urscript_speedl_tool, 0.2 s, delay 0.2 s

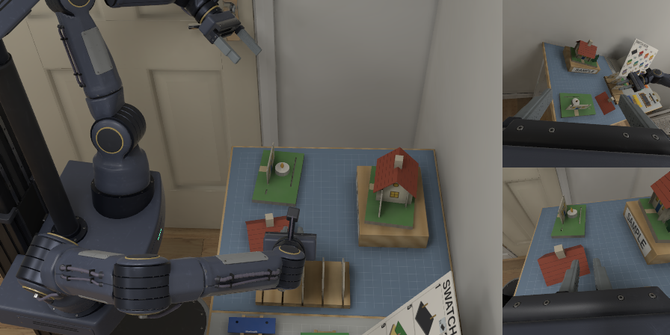R 24 1234 930, 9 57 81, 99 0 -10, 22. L -73 1042 1344, 65 48 -59, -41 -43 -80, 110. Base. Camera 2136, -4 74 68, 100 6 0

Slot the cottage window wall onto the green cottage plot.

speedl(in_tool([-0.107, 0.044, -0.113, 0.01, 0.01, -0.02]), a=5) # right
rq_move(204) # right
speedl(in_tool([0.000, 0.000, 0.000, 0.00, 0.00, 0.00]), a=5) # left
rq_move(0) # left
set_base([0.000, 0.000, 0.00])
